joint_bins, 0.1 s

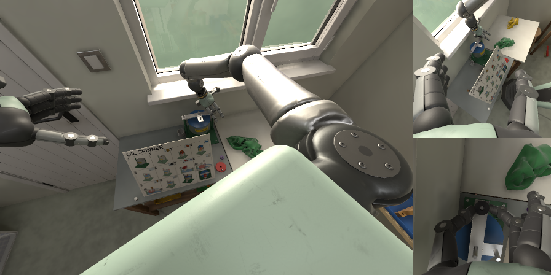R joints 88 26 -120 54 -80 -2 -54, 615 -406 212, -9 -40 -91, -99 10 5, 20, tips 0 -20 144, 23 85 142, 0 18 146, -23 85 142. L joints 72 61 -38 131 -67 19 173, 458 87 586, 23 -78 -59, -97 -15 -18, 126, tips 0 76 145, 23 -74 147, 0 -74 147, -23 -74 147. Torso joints 845. Base. Camera 116 -38 839, 46 -30 -84, -54 -84 0

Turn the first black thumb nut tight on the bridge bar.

128 128 128 128 128 128 129 12 128 126 128 128 128 128 128 131 129 128 128 128 128 128 128 128 128 128 128 255 128 128 128 128 128 128 128 128 128 128 128 128 128 128 128 128
